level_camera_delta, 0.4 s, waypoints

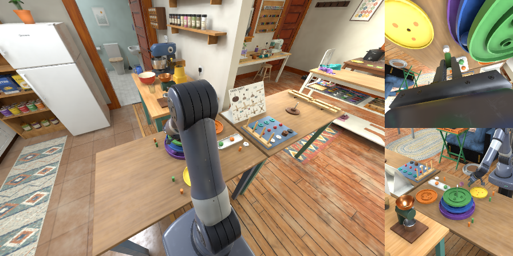R 7 597 496, 47 86 19, -39 1 92, 14. Base. Head -30 42. Camera 749, 0 67 74, 100 0 0

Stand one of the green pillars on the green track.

R413460592500539501486 B500500500
